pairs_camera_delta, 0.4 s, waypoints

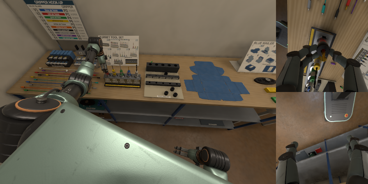R 308 394 567, 0 54 84, -91 -35 23, 126, tips 0 -75 146, 12 74 147, -12 74 147. L -283 -201 812, 0 55 84, -16 -83 54, 25, tips 0 26 145, 12 -19 146, -12 -14 145. Base. Head 24 57. Camera 737, 0 -55 -84

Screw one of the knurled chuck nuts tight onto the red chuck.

R: position x=+0 y=+0 z=+0 rotation rx=-0.1 ry=+0.0 rz=+0.0 thumb thumb_x=+0 thumb_y=+0 thumb_z=+0 index index_x=+0 index_y=+0 index_z=+0 middle middle_x=+0 middle_y=+0 middle_z=+0 | L: position x=+0 y=-1 z=+2 rotation rx=-0.1 ry=-7.2 rz=-10.9 grip=+9 thumb thumb_x=+0 thumb_y=+5 thumb_z=+0 index index_x=+0 index_y=-5 index_z=+0 middle middle_x=+0 middle_y=-5 middle_z=+0 | base forward=+0 left=+0 turn_left=+0.0 | head pan=-0.1 tilt=+0.0
